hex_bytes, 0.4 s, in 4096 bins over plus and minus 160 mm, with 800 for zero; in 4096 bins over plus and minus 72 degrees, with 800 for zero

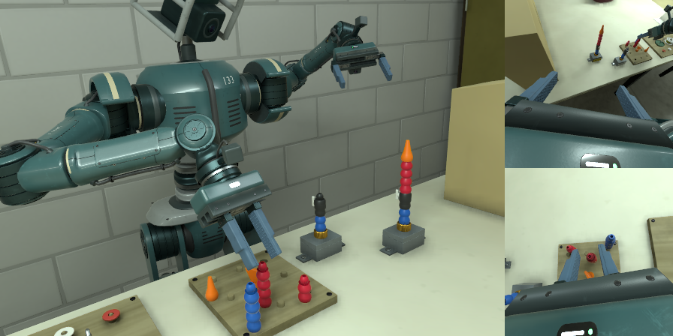R -7 288 511, 42 76 -49, -76 0 -65, 35. L 285 97 1036, 7 56 -82, -100 8 -3, 110. Base. Camera 1388, -2 29 96, 100 7 0

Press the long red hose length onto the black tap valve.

6F27FC9447F87F87F8AF2800800800800800800000800800800
